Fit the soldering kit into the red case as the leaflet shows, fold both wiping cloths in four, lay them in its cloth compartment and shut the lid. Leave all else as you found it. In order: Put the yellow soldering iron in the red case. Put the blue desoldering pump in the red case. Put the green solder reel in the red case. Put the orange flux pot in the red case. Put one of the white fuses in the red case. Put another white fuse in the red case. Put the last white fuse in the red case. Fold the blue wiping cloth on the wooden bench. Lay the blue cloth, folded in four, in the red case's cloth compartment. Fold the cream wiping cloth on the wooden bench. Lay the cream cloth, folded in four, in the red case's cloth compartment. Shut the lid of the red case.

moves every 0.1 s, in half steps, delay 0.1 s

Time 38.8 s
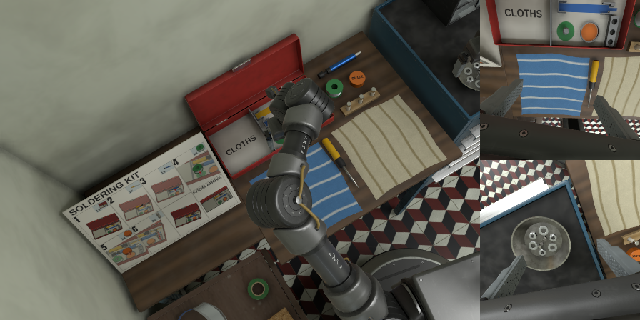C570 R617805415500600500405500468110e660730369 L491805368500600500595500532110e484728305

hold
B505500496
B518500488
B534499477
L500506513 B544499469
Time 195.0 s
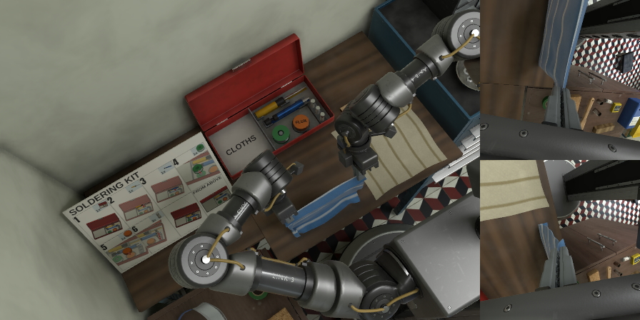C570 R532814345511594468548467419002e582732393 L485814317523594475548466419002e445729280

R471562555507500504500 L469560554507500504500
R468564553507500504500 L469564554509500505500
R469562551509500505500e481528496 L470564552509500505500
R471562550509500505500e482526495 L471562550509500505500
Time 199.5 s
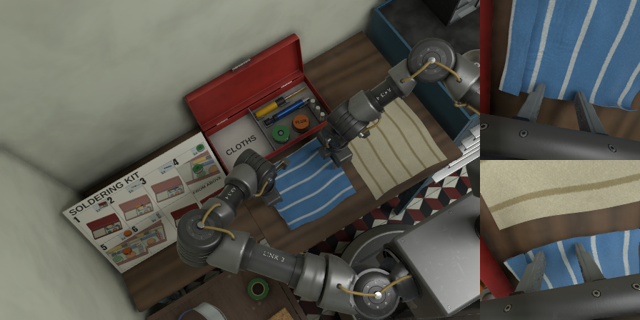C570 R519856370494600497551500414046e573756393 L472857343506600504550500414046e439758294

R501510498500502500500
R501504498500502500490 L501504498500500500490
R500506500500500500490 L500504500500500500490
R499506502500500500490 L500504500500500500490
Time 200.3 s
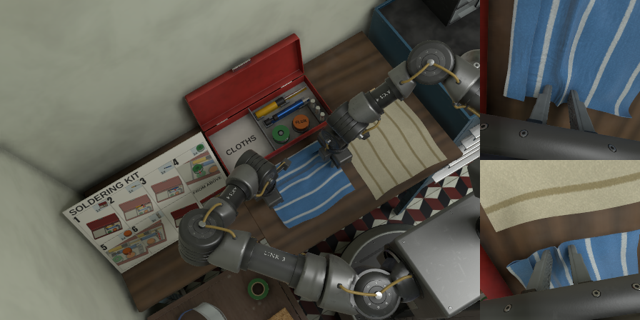C570 R519857369494600497550500414015e572757393 L472857343506600504550500414022e440759295

R501504503500500500492 L500504500500500500490
R501504503500500500492 L498504499500500500492
R500506500500500500492 L498504499500500500492
R500506500500500500495
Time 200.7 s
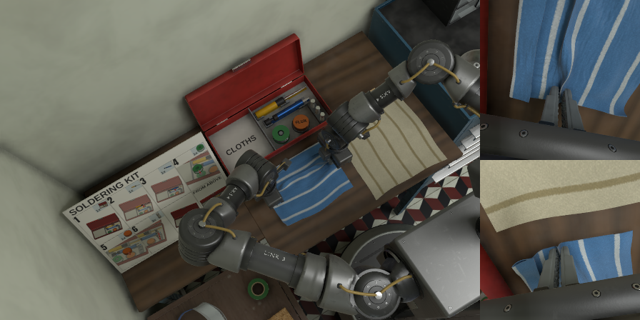C570 R519857370494600497550501413006e572757393 L472857342506600504550501414006e439759295

L500504500498500499495
hold
hold
hold
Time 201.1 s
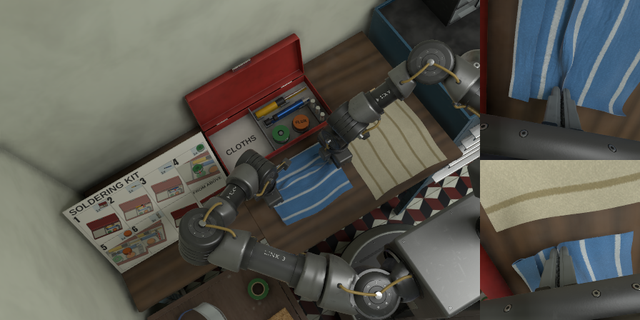C570 R519857370494600497550501413003e572757393 L472857342506600503550500414002e440759295

hold
L499504502501500498500
R500500500 L500498500
R502488497498500499500e501486498 L499488497
R504468493497500498500e505470499 L501466494497500498500e501472494
R508442491495500497500 L506442490495500497500e505454491
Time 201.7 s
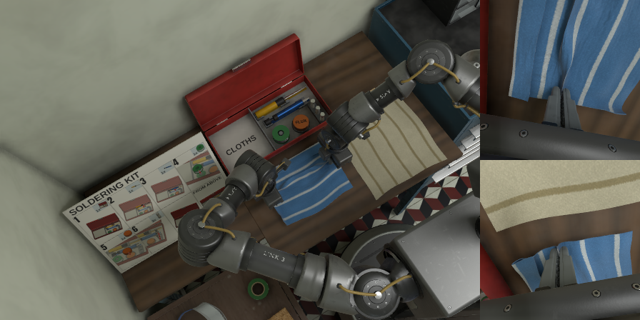C570 R519856369494600497550500413002e573756393 L472856342507600504550500414002e439759294

R511424488495500497500 L511424485495500497500
R512416486493500496500 L510416483493500496500
R512416484493498496500 L510414483493500496500
R510416483491498495500 L508414482491500495500
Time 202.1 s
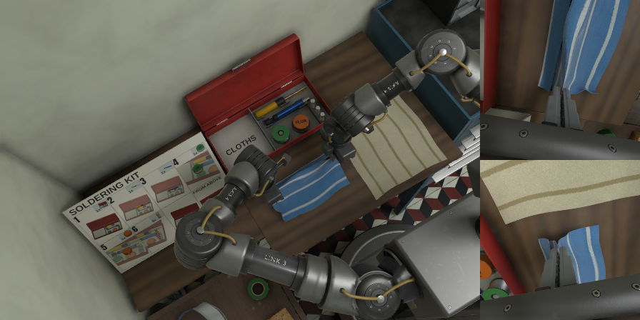C570 R521841367496600493550496414002e576746393 L474842340509600500550496414002e440749290

R517422470491500492500 L515422469490500494500
R529432452488500493500e516456496 L528434451488500493500
R539450435488500493500 L539450435486500492500
R547468421486500492500 L545468420486500492500e503482467
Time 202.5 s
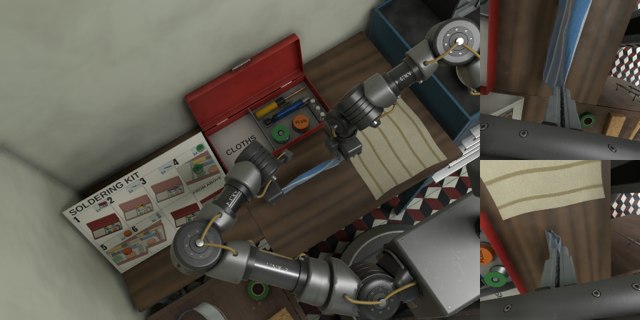C570 R526823359500599485550487415002e581734393 L478823331513599493550487414002e441738283

R548480419484500491500 L546480418484500491500e499488465
R544486424486500492500 L542486423486500492500e500492468
R535490439489500491500 L536490437488500493500
R525492459492500493500 L524492458491500495500
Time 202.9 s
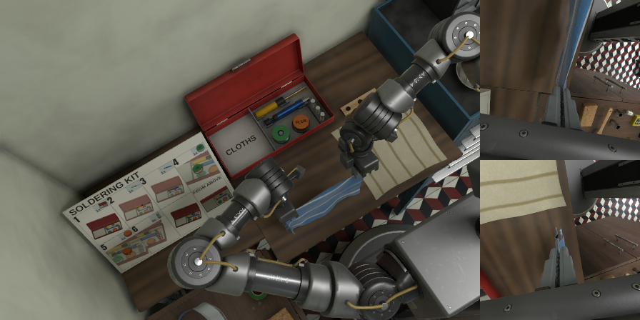C570 R535819342506597476549476416002e581735393 L487819314518597483549476416002e441736276

R515494478495500497500 L513496477
hold
L503500499
R500502500
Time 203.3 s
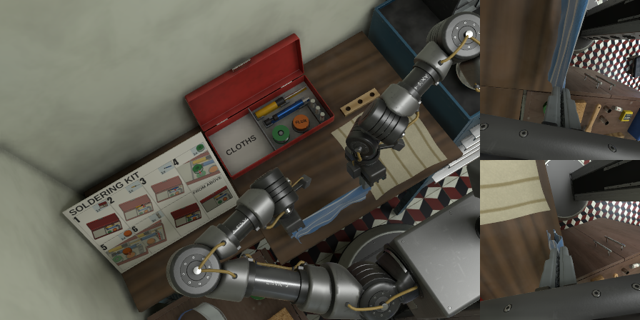C570 R538818338508596473548473417002e581736394 L490818310520596481549473417002e441736274

hold
hold
hold
hold
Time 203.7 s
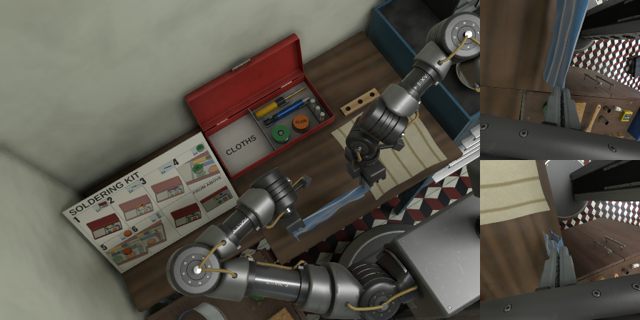C570 R538818338508596473548473417002e581736394 L490818310520596481549473417002e441736274

L500500500498500499500
hold
hold
hold
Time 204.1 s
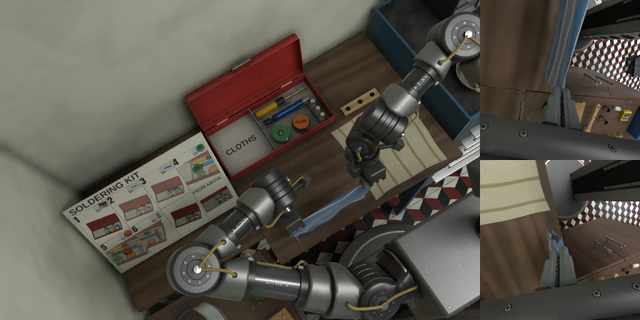C570 R538818338508596473548473417002e581736394 L490818310520596480549472417002e441736274

hold
hold
hold
hold
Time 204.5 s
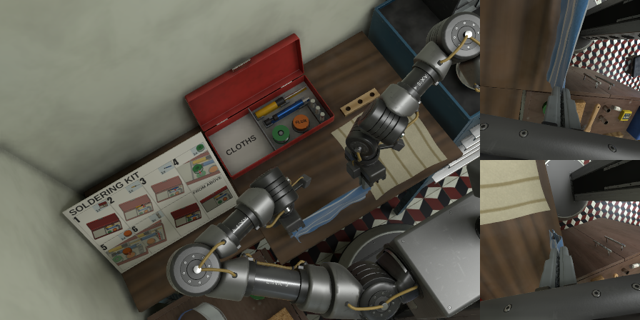C570 R538818338508596473548473417002e581736394 L490818310520596480549472417002e441736274

hold
hold
hold
hold
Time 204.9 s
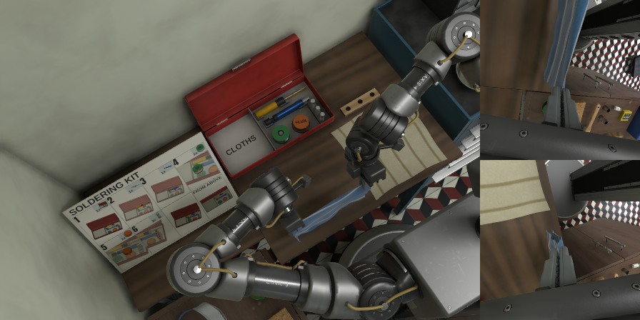C570 R538818338508596473548473417002e581736394 L490818310520596480549472417002e441736274

hold
hold
hold
hold
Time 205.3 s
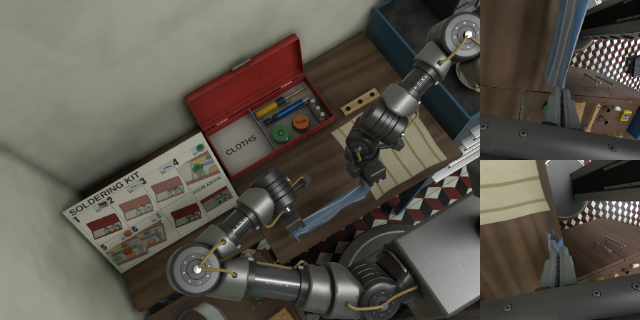C570 R538818338508596473548473417002e581736394 L490818310520596480549472417002e441736274

hold
hold
hold
hold
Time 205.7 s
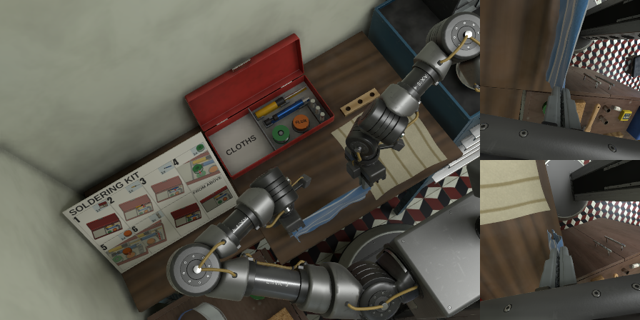C570 R538818338508596473548473417002e581736394 L490818310520596480549472417002e441736274

R497508505 L497510505
R492520514498500499500 L492520514498500499500
R486536524497500498500 L486536524497500498500
R481546533495500497500 L481546533497500498500
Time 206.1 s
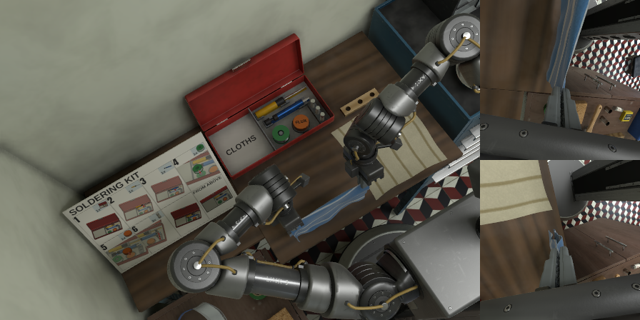C570 R536822340509596472548471417002e580739395 L488822313521595479549471418002e441739278

R476550542495500497500 L476550542495500497500
R474546545495500497500 L473546547495500497500
R471542550495500497500 L471542550497500498500
R469538554 L469538554498500499500e509512549
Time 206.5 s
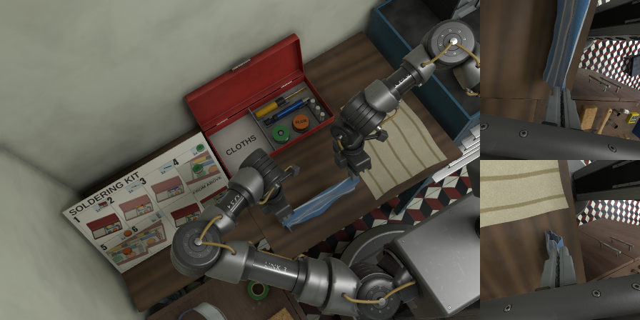C570 R531831349511594468548467419002e579745396 L484832321523594475548467419002e440744286

R467540557 L468538556
R467540557e482518487 L467538557
R468540556e482520487 L468540556500500500500
R468542556e480526486 L468542553
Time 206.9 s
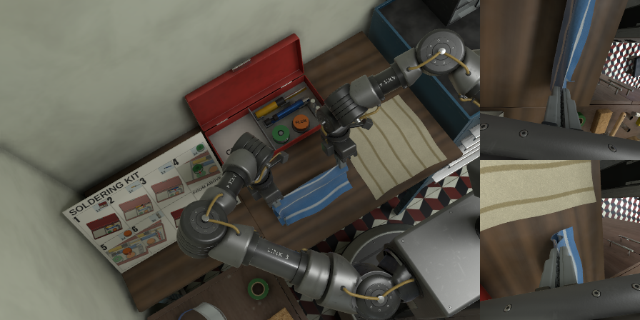C570 R524840361512594467548466419002e576750394 L477840333524594474548466419002e442747296

R470542552e476530482 L470544552
R471542550500500500500e473534478 L470542552
R473542547e473534475 L472540549
R474538545 L475538543
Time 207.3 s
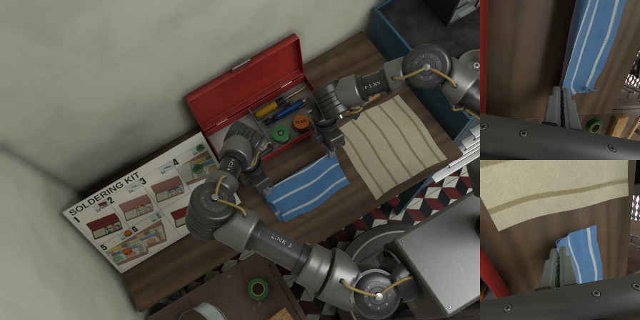C570 R518849372511594467548466419002e570756390 L470849345524594474547465419002e446753307

R480528535 L481528533
R486518524 L486518524
R494508510 L493508512
hold
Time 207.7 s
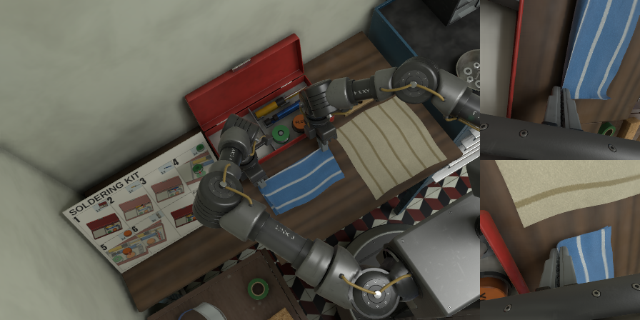C570 R514855379511594467548466419002e565763385 L466855351524594474548466419002e449757315

hold
R500500500
hold
R500500500500500500510 L500500500500500500510
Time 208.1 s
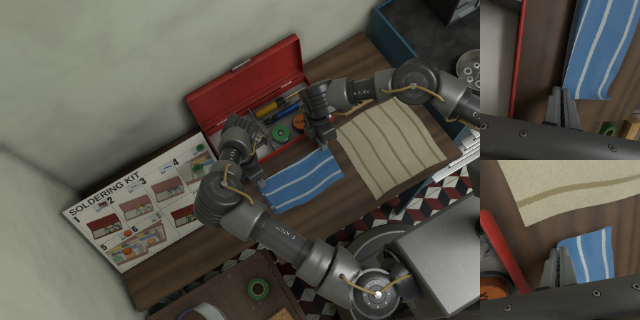C570 R514855379511594467548466419002e565763385 L466855351524594474548466419002e449757315

R499500502 L499500502
R496500507 L496498507
R492498514 L493496517
R490484517 L489484519
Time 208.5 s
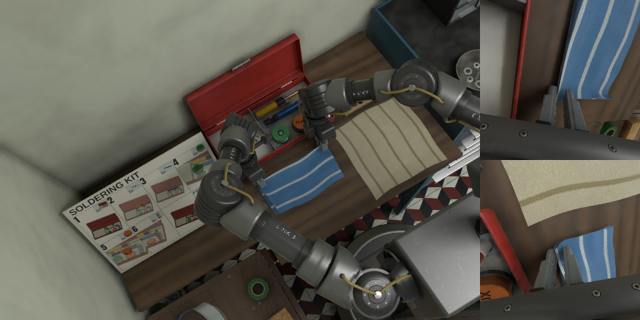C570 R513855380511594467548466419012e565764384 L465855352524594475548466419012e450757316

R491462516 L491460516
R505446512 L502444508502510501504
R527440509503500502503 L515442502506524501500
R559454510507502504507 L533456498510542499507
